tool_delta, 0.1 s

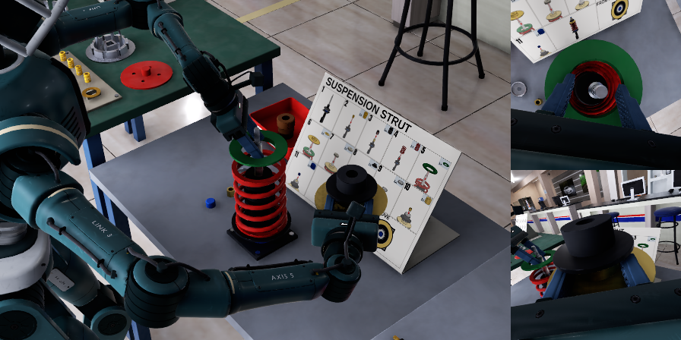R 132 938 1089, 19 0 98, 98 0 -19, 54. L -40 1016 1351, 50 87 0, -2 1 -100, 56. Base. Camera 2022, -3 63 78, 100 4 0

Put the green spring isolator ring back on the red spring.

R502499500500501500488 L484500524500500500506
